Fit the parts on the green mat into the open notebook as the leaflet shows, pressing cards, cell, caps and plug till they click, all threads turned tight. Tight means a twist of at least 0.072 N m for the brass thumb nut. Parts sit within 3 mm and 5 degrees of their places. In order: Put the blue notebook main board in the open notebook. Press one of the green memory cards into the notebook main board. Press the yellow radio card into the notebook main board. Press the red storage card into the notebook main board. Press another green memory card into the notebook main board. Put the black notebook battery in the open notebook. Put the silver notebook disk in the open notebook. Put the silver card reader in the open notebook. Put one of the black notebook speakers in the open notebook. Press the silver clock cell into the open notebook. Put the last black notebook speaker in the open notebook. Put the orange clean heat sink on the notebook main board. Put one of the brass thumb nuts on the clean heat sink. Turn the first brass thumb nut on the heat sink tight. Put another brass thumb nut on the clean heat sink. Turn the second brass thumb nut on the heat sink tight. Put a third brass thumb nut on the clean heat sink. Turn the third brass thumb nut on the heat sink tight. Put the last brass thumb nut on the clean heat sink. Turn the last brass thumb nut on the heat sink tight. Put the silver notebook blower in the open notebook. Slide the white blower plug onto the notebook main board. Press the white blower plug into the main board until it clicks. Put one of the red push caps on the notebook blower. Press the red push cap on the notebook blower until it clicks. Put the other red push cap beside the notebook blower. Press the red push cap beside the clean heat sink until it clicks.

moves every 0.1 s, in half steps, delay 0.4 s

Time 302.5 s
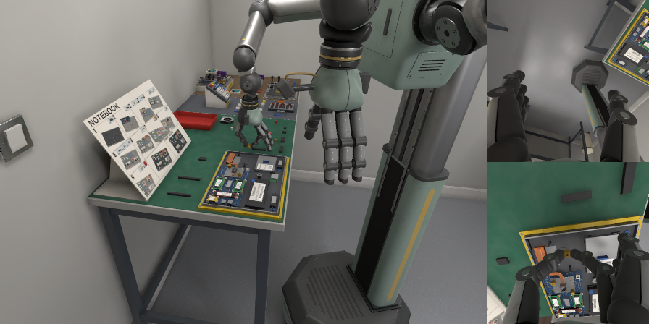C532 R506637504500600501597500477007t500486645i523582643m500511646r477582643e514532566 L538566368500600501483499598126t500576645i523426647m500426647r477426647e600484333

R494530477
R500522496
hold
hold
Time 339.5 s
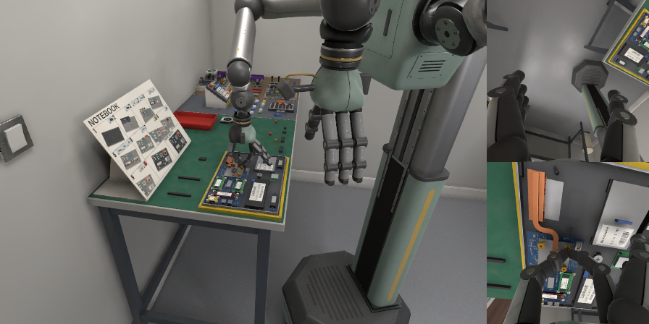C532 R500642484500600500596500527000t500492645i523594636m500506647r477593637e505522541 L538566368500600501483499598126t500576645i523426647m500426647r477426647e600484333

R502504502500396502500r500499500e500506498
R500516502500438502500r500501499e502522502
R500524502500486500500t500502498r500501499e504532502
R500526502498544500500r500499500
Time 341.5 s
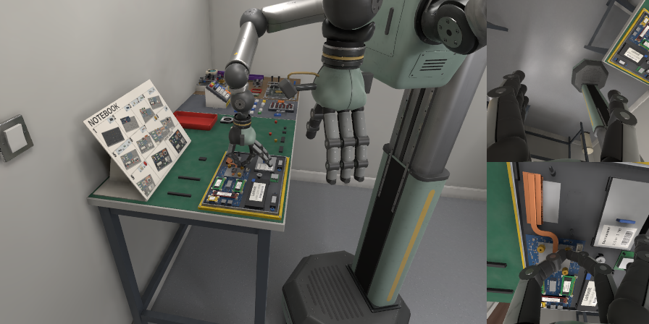C532 R500643484500600500598500480000t500490645i523597633m500503643r477597633e510540549 L538565368500600501483499598126t500576645i523426647m500426647r477426647e600484333

R504474504500524500500t500501499i500505496m500505503r500507495e492472503
R504474502t500498500i500509493m500506502r500510492e492472501
Ri500505495e496486496
Rt500498500i500507493
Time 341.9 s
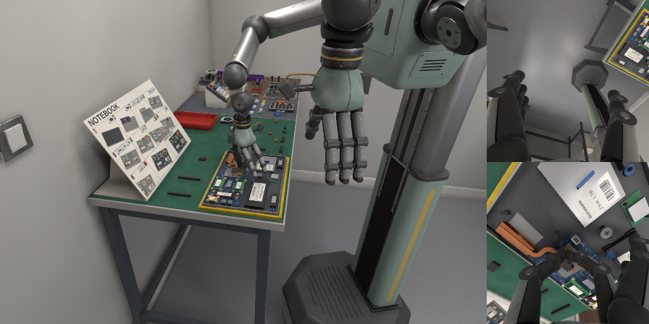C532 R500643483500600500557500418000t500490645i523593637m500503643r477592637e511542550 L538566368500600501483499598126t500576645i523426647m500426647r477426647e600484333

Ri500504496
Ri500502498
Ri500502498
hold
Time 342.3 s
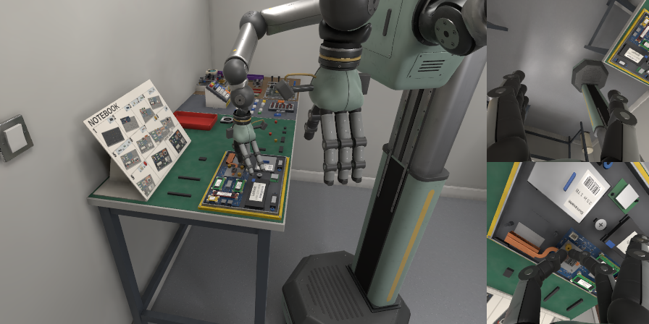C532 R500640484500600500553500415003t500489645i523598633m500509646r477601630e510538550 L538566368500600501483499598126t500576645i523426647m500426647r477426647e600484333

Ri500503498
hold
Ri500504497
Ri500505496
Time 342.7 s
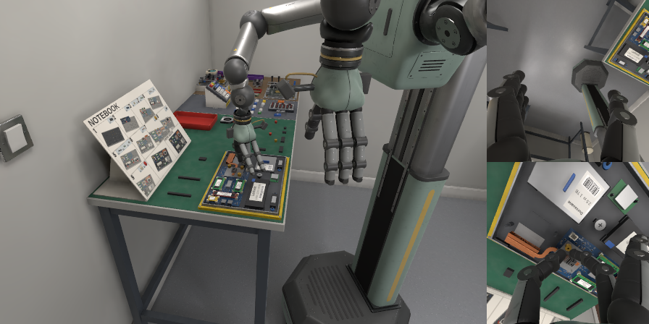C532 R500640484500600500553500415004t500488645i523597634m500510646r477602629e510538550 L538566368500600501483499598126t500576645i523426647m500426647r477426647e600484333

R500494502
R502476502e494476501
R505458508t500499500m500502500e493460509
R522462536500496500500t500495500m500505500e501462534
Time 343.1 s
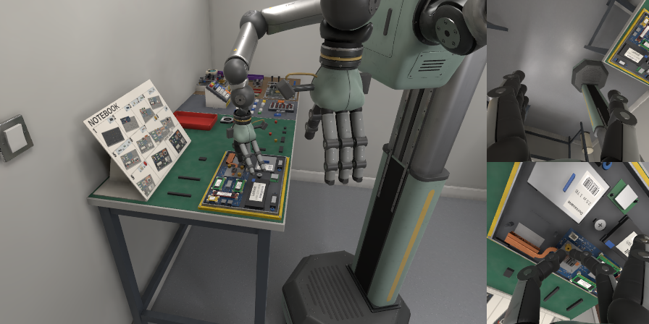C532 R500640484500600500553500415004t500488645i523600632m500510646r477602629e510538550 L538566368500600501483499598126t500576645i523426647m500426647r477426647e600484333

R541478566500490500500t500492500m500508500
R548490584500488500500m500507500
R551498591500488498500
R551502589500488498500
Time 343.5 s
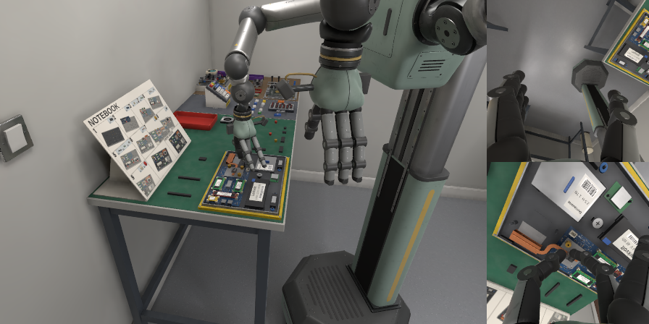C532 R501634485500600500553500415005t500488645i523603629m500511647r477602629e509532554 L538566368500600501483499598126t500576645i523426647m500426647r477426647e600484333

R553500589500488500500
R551500585500488500500
R551500587500488500500
R551500587500488500500
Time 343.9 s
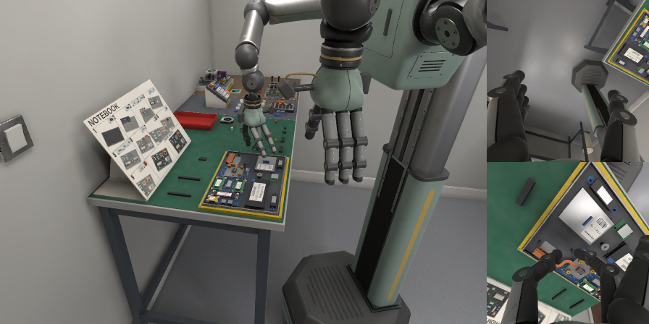C532 R512632503500600500561500421019t500481645i523603629m500518646r477602629e517530573 L538566368500600501483499598126t500576645i523426647m500426647r477426647e600484333

R553500589500488500500
R553500589500488500500e585480572
R550502583502488500500
R539512567500490500500
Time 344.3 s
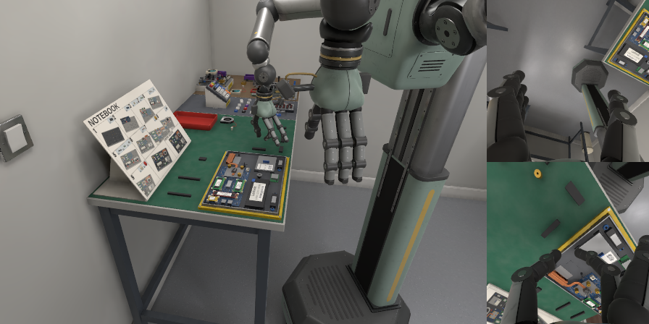C532 R522632522500600499568500427020t500480645i523603629m500518647r477602629e532529591 L538566368500600501483499598126t500576645i523426647m500426647r477426647e600484333

R529526547500492500500
R517540528
R507546513
R502544504
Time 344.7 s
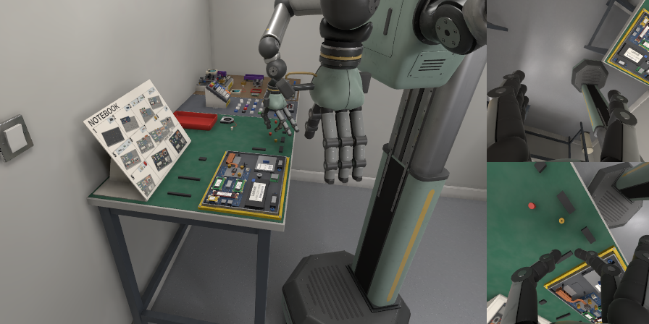C532 R533633541500600500574500433020t500480645i523603629m500518647r477602629e550525605 L538565369500600501483499598126t500576645i523426647m500426647r477426647e600484333

R502540500
R504524500
hold
hold
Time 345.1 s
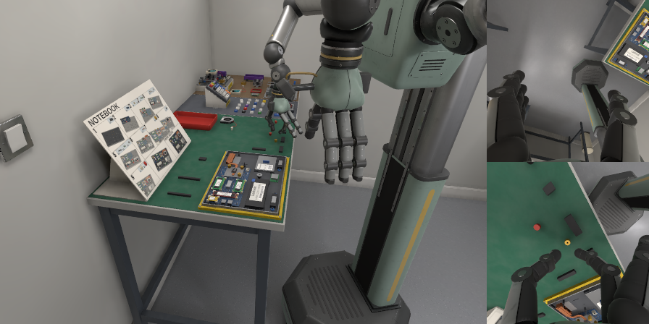C532 R536642546500600500576500435020t500480645i523603629m500518647r477602629e552528606 L538566368500600501483499598126t500576645i523426647m500426647r477426647e600484333

hold
hold
R500498498
R498498496
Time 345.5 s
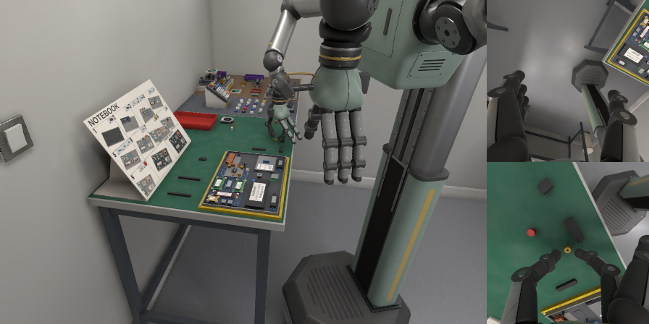C532 R536646546500600500576500435020t500480645i523603629m500518647r477602629e552529605 L538566368500600501483499598126t500576645i523426647m500426647r477426647e600484333

hold
hold
hold
hold
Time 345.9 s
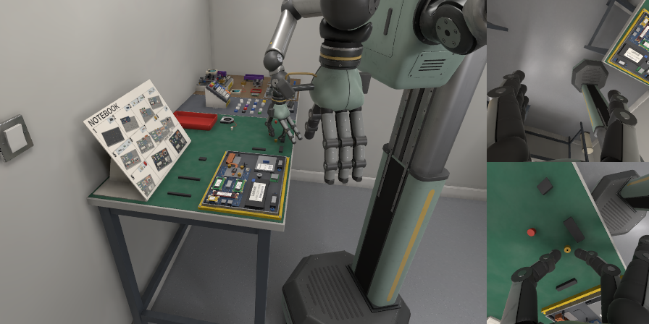C532 R536646546500600500576500435020t500480645i523603629m500518647r477602629e551529605 L538566368500600501483499598126t500576645i523426647m500426647r477426647e600484333

hold
hold
hold
hold
R504500502
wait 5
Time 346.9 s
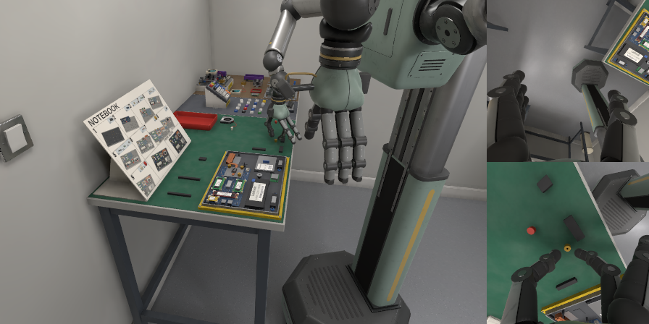C532 R536646546500600500576500435020t500480645i523603629m500518647r477602629e551529605 L538566368500600501483499598126t500576645i523426647m500426647r477426647e600484333

hold
R502510500
R502522500500498498500
R502522500
R502514500500500500500
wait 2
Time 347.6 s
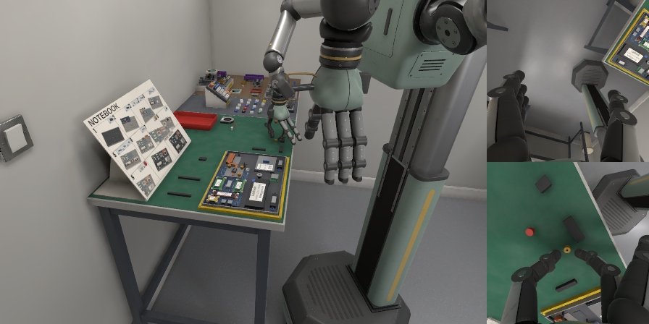C532 R536649546500600500576499435020t500480645i523603629m500518647r477602629e550531604 L538566368500600501483499598126t500576645i523426647m500426647r477426647e600484333

hold
Rt500504500m500497500
Rt500505500m500495500
Rt500505500
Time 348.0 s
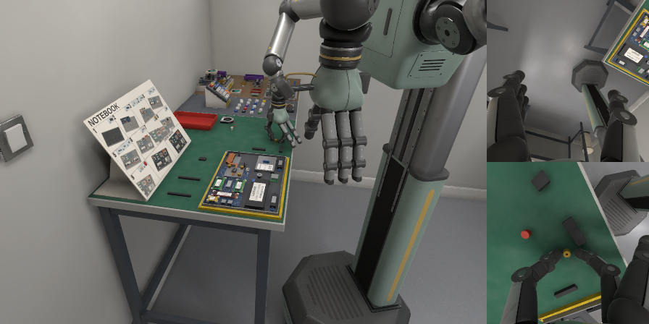C532 R536650545500600500576499435020t500480645i523603629m500518647r477602629e549531604 L538566368500600501483499598126t500576645i523426647m500426647r477426647e600484333

Rt500506500m500495500
Rt500506499m500495500
Rt500506499m500495500
Rt500504499m500498500
Ri500499501m500495498r500499501
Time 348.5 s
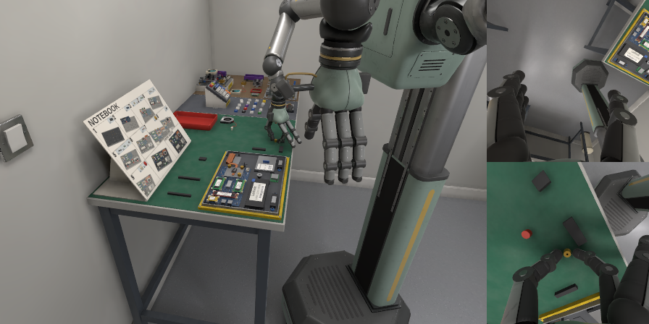C532 R536650546500600500576500435014t500483645i523603629m500514647r477602629e550531604 L538566368500600501483499598126t500576645i523426647m500426647r477426647e600484333

Rt500506498i500495504m500492496r500494505
Ri500494505
Rt500507498i500494505m500492497r500494505
Ri500494505r500494505
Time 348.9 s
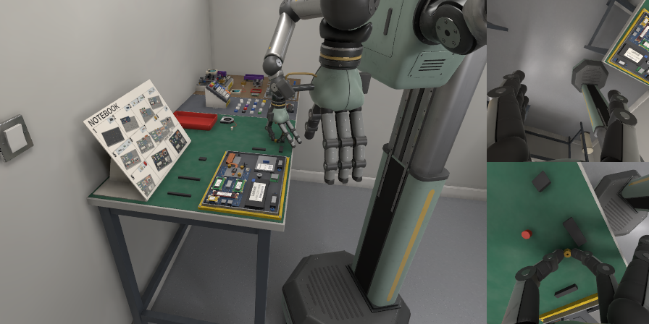C532 R536650546500600500576500435008t500485645i523603629m500512647r477602629e550531604 L538566368500600501483499598126t500576645i523426647m500426647r477426647e600484333

Ri500494505r500494505
Ri500493505r500494504
Ri500497502m500492497r500497502
R502496500
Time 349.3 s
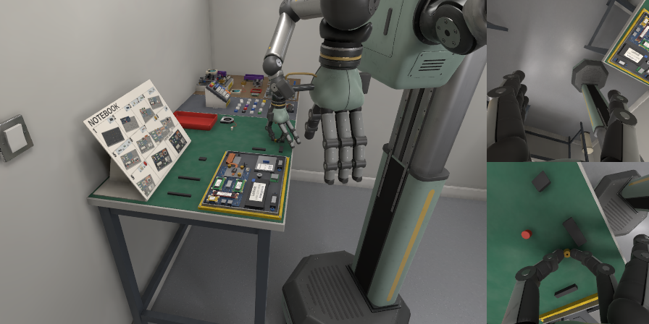C532 R536650546500600500576500435007t500486645i523597634m500511646r477596634e550531604 L538566368500600501483499598126t500576645i523426647m500426647r477426647e600484333

R504484500i500498501r500497502
R502466500
R500450498i500497502
R490446485500498500500i500497502
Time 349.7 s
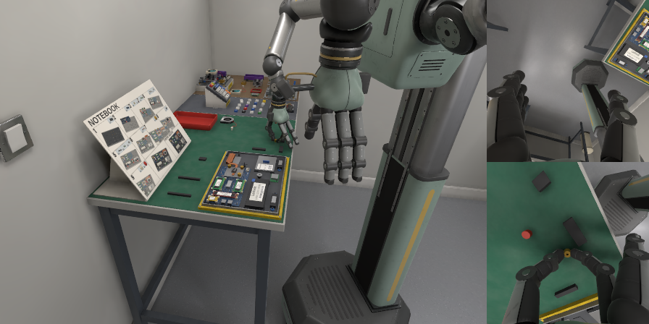C532 R536650546500600500576500435007t500486645i523590639m500511647r477590639e550531604 L538566368500600501483499598126t500576645i523426647m500426647r477426647e600484333

R474454460500492500500e455488476
R457470436500486500500e423500451
R446486421500484500500
R443496415502484500500
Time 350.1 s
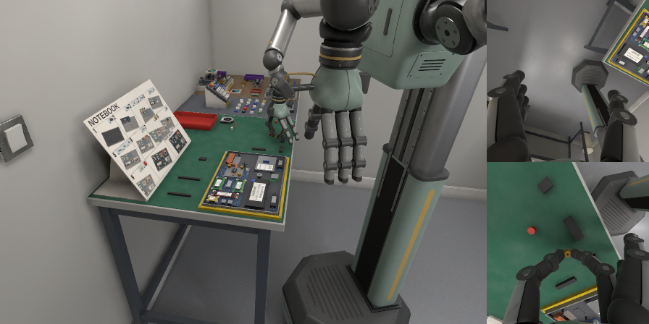C532 R536642545500600500576499435007t500486645i523588640m500511647r477588641e552528606 L538566368500600501483499598126t500576645i523426647m500426647r477426647e600484333

R446498417502482500500
R448498417500482500500
R446498417498482500500
R446498417498482500500e442502417
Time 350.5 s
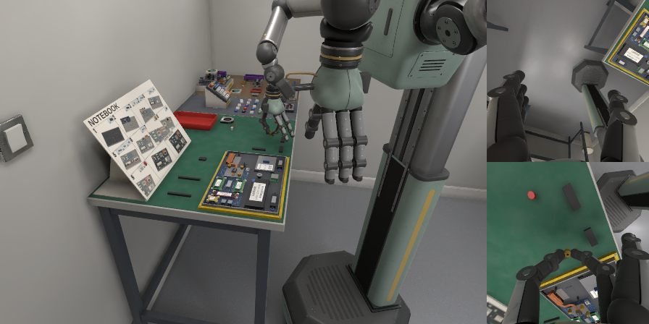C532 R526637531501600500583499444007t500486645i523587641m500511647r477588641e533529593 L537566368500600501483499598126t500576645i523426647m500426647r477426647e600484333

R446498417500482500500
R444498417500482500500
R444498417500482502500
R446498419500484502500
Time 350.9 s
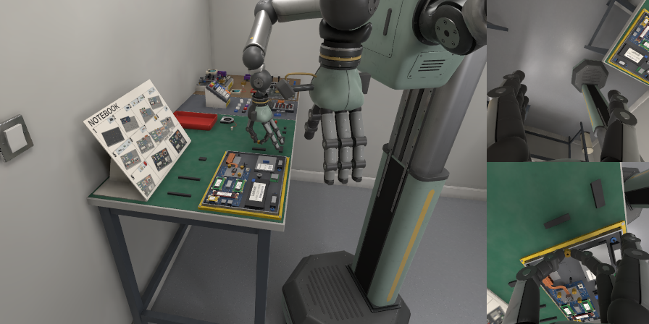C532 R513637512501600500590499456007t500486645i523586641m500511647r477588641e519531575 L538566368500600501483499598126t500576645i523426647m500426647r477426647e600484333

R446498419498484500500
R448500423498482500500
R453504428500482502500
R465512447500488502500
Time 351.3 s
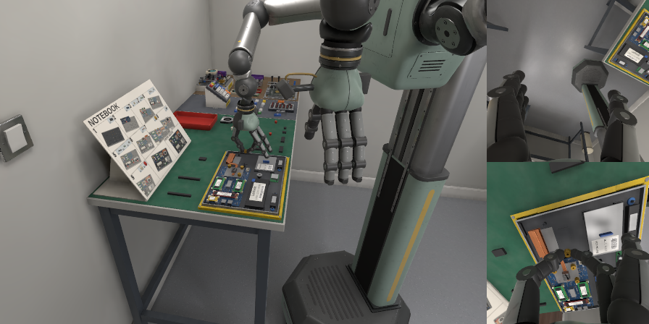C532 R501637494501600501595499469007t500486645i523586641m500511647r477588641e510532556 L537566368500600501483499598126t500576645i523426647m500426647r477426647e600484333

R479526470
R493526491498498500500
R500512502
hold
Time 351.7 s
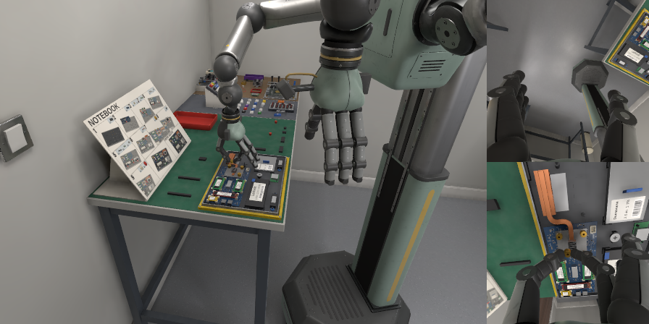C532 R489638476501600500598500481007t500486645i523586641m500511647r477588641e506533538 L538566368500600501483499598126t500576645i523426647m500426647r477426647e600484333

hold
hold
hold
hold
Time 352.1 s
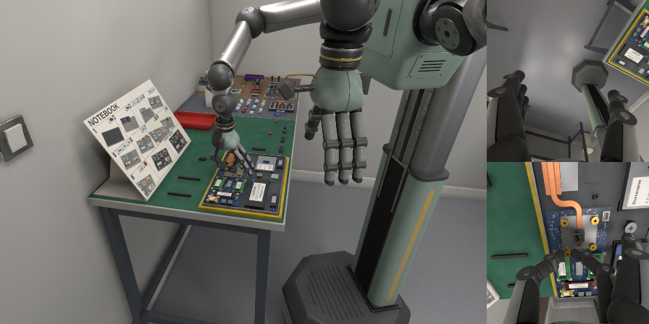C532 R487642474501600500598499483007t500486645i523586641m500511647r477588641e507535536 L538566368500600501483499598126t500576645i523426647m500426647r477426647e600484333

hold
hold
hold
hold
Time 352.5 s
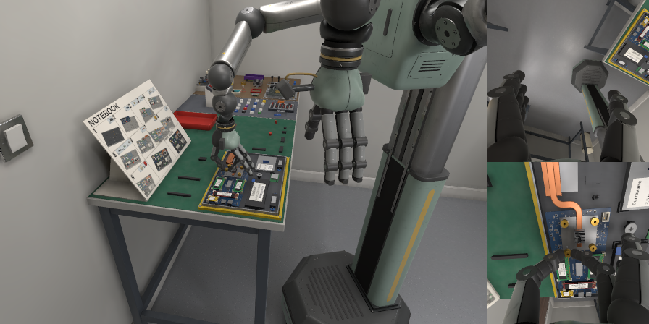C532 R487642474501600500598499482007t500486645i523586641m500511647r477588641e507535536 L538566368500600501483499598126t500576645i523426647m500426647r477426647e600484333

hold
R502498504
hold
hold
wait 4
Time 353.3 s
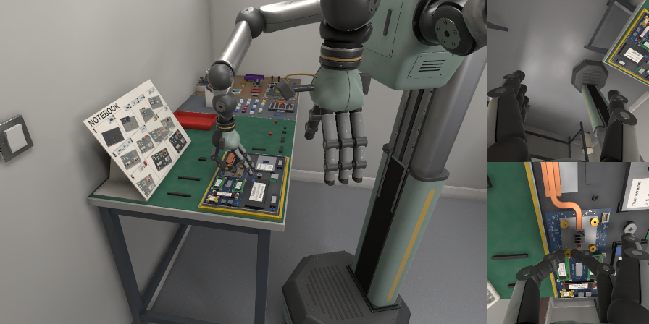C532 R487642474501600500598499482007t500486645i523586641m500511647r477588641e507535537 L538566368500600501483499598126t500576645i523426647m500426647r477426647e600484333

R500504502e499498492
R498510502500502502500
R500510502
R502510504
R500506502
R500504502
hold
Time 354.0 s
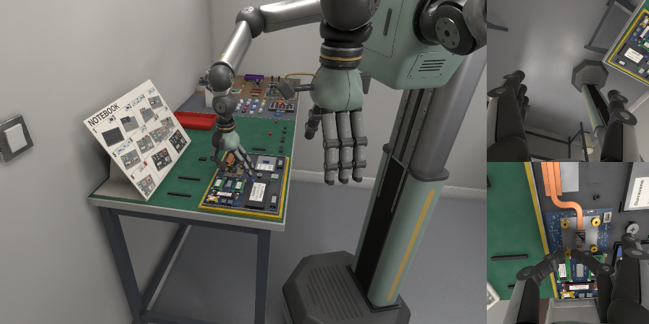C532 R487643474500600500598500482007t500486645i523586641m500511647r477588641e507535536 L538566368500600501483499598126t500576645i523426647m500426647r477426647e600484333

R502500504
hold
hold
hold
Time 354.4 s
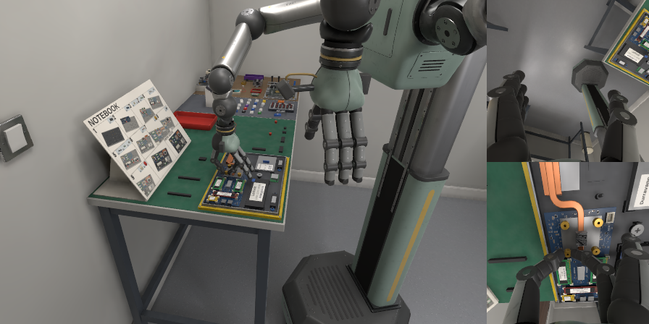C532 R487645474500600500598500482007t500486645i523586641m500511647r477588641e507536535 L538566368500600501483499598126t500576645i523426647m500426647r477426647e600484333

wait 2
Rt500503499m500495498
Rt500501500m500499500
Rt500499500m500501500
hold
Rt500499500m500501500
Rt500498500m500501500
Rt500496500m500504500
Rm500503500
Rt500498500i500505497r500504497
hold
R502494502
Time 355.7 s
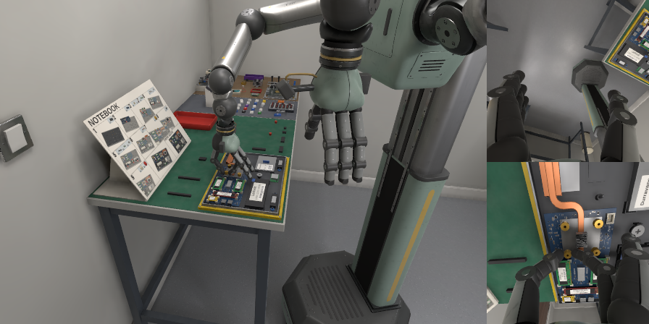C532 R487645474500600500598500482011t500484646i523586641m500513647r477588641e507536535 L538566368500600501483499598126t500576645i523426647m500426647r477426647e600484333

R502486502i500501499
R500482502t500506499i500511491m500496500r500512491
R500484502t500505498m500496498r500511492
R502488502500476500500t500506498i500505496m500494498r500504496
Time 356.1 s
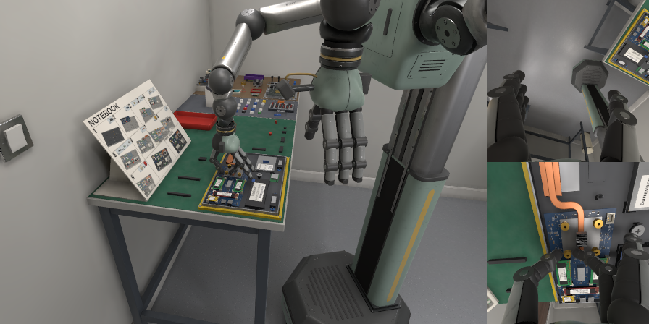C532 R487645474500600500598500482016t500482646i523591639m500515647r477590639e507536536 L538566368500600501483499598126t500576645i523426647m500426647r477426647e600484333

R502494502500430500500t500503500i500505496m500498500r500504497
R502498502500400500500t500504500m500497501
R500498500500392500500e494468482
R500498502500390500500t500504500m500496500
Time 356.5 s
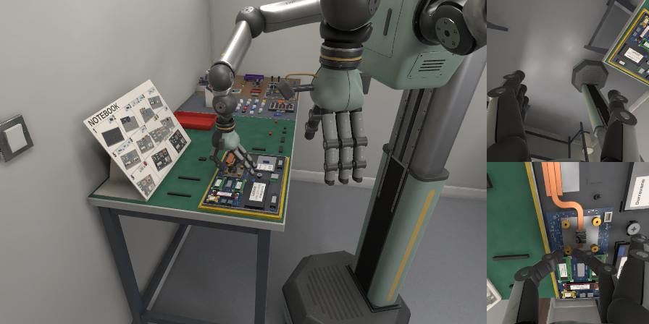C532 R487642474500600500599500484009t500485645i523600632m500513646r477600632e506534536 L538566368500600501483499598126t500576645i523426647m500426647r477426647e600484333

R502498502500390500500t500504500m500495500
R502498502498392500500t500504500m500495500
R502498502498392500500t500501500m500498499e495466474
R502498502500390500500t500503499i500497502m500495498r500496503e497472474
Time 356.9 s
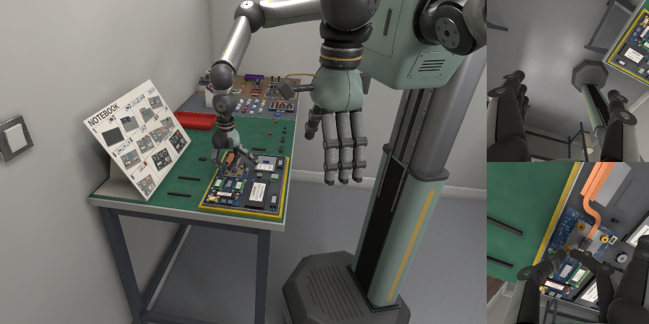C532 R487642474500600500584500555003t500489645i523602629m500510647r477602629e505527533 L538566368500600501483499598126t500576645i523426647m500426647r477426647e600484333

R502498502500390500500t500504498i500496504m500494497r500494505e499492486
R502498502500390500500t500504499i500494505r500494505e500506498
R500498504500392500500i500494505m500495498r500494504e500502496
R502506504500416500500r500494504e499510494
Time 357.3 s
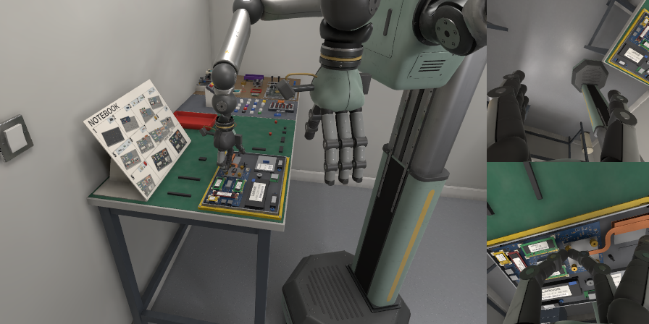C532 R487642474500600500515500599000t500491645i523603629m500507647r477602629e504520529 L538566368500600501483499598126t500576645i523426647m500426647r477426647e600484333

R502518502500458500500i500496503r500495503
R502520502498516500500r500497502
R504518502498570500500i500498501
R504518502500600498500i500498501
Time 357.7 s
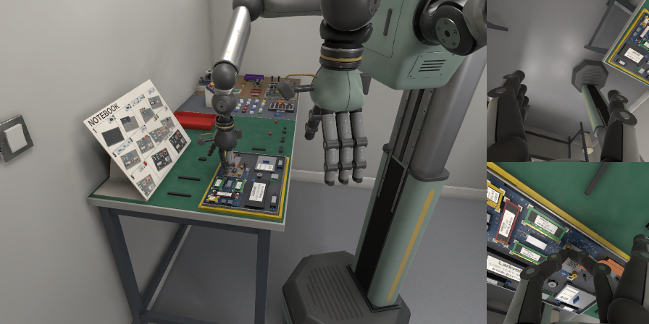C532 R487642474501600500439500579000t500492645i523596635m500506646r477595635e504521528 L538566368500600501483499598126t500576645i523426647m500426647r477426647e600484333

R504518502500612498500i500498501
R504518502500614500500i500498501
R504518502500612500500
R504518502498612498500
